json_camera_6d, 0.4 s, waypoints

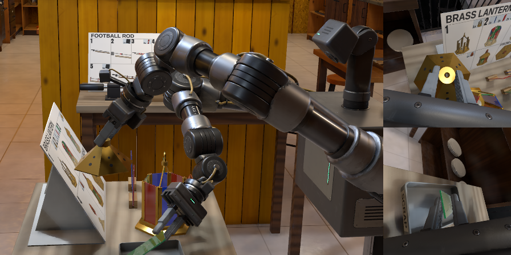R -72 253 1505, -56 67 -49, -59 -74 -33, 18. L -204 25 1483, -58 69 44, 37 -26 89, 29. Camera 1559, 3 -96 -28
{"right": {"position": [-0.072, 0.253, 1.505], "rotation": [0.580, -0.098, -0.809, -0.587, -0.738, -0.332], "gripper": 0.018}, "left": {"position": [-0.204, 0.025, 1.483], "rotation": [-0.726, -0.679, 0.107, 0.371, -0.256, 0.893], "gripper": 0.029}}

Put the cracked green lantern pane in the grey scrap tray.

{"right": {"position": [-0.072, 0.253, 1.506], "rotation": [0.580, -0.098, -0.808, -0.588, -0.738, -0.332], "gripper": 0.042}, "left": {"position": [-0.204, 0.025, 1.483], "rotation": [-0.726, -0.680, 0.107, 0.371, -0.256, 0.893], "gripper": 0.000}}
